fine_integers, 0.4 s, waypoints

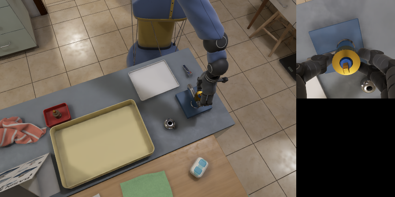R 789 154 926, 0 1 -100, 100 6 0, 45, tips 0 -35 177, 15 33 178, -15 34 178. Camera 1245 -154 1872, -42 4 -90, 2 100 4
78925,15436,92649,-21480,-22880,-125,4520,0,-3461,17651,1517,3252,17802,-1517,3366,17816

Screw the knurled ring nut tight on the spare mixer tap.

78884,15542,92585,-22612,-21757,-128,2776,0,-1154,16920,1517,1645,17330,-1517,1449,17299
